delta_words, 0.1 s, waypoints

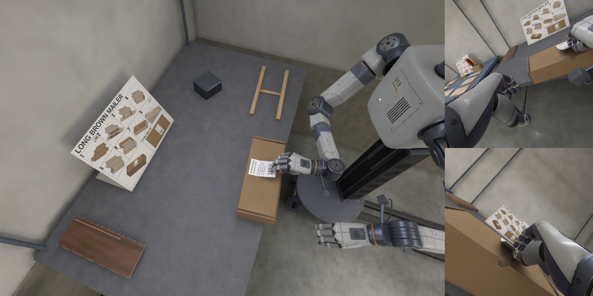R 217 874 407, -75 64 16, -64 -76 7, 2, tips 14 38 124, 21 56 125, 4 54 125, -12 51 121, -27 52 109. L 363 850 161, -26 95 17, 97 26 3, 59, tips 16 -9 124, 21 -84 126, 4 -83 125, -13 -84 122, -27 -86 109. Base. Camera 982, 0 86 50, 100 0 0

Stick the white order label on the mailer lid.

R left 6 up 4 tipnear 4 cw 1 tipright 13 open 21t501489500i500508500m500510500r500513500l500514500 L right 0 tipaway 0 open 1t500500500i501499500m500500500r500500500l500500500 B500500500
